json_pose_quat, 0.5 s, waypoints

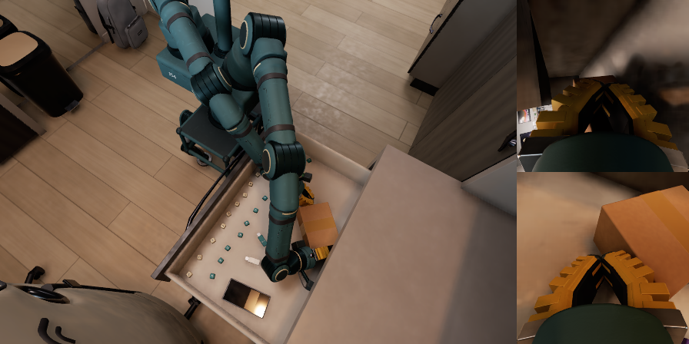R 246 529 43, -8 83 -55, 89 31 34, 0. L 390 658 52, -70 59 -40, 28 -29 -91, 0. Camera 639 516 974, -37 -20 -90, -54 84 4
{"right": {"position": [0.246, 0.529, 0.043], "rotation": [0.278, -0.443, -0.759, -0.387], "gripper": 0.000}, "left": {"position": [0.390, 0.658, 0.052], "rotation": [0.492, -0.767, -0.337, 0.238], "gripper": 0.000}}

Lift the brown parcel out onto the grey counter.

{"right": {"position": [0.251, 0.536, 0.042], "rotation": [0.278, -0.443, -0.759, -0.388]}, "left": {"position": [0.380, 0.654, 0.051], "rotation": [0.491, -0.766, -0.339, 0.240]}}
